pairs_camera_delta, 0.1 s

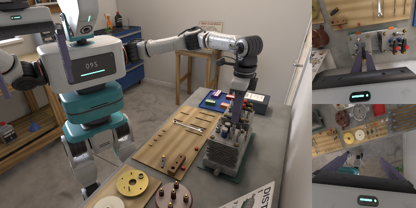R -280 -48 490, 5 86 50, -83 31 -46, 128. L 295 48 748, 4 86 50, 54 -44 72, 14. Base. Camera 652, -5 -86 -50

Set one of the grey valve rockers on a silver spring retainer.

R: position x=+0 y=+0 z=+0 | L: position x=+1 y=+2 z=+2 grip=-14
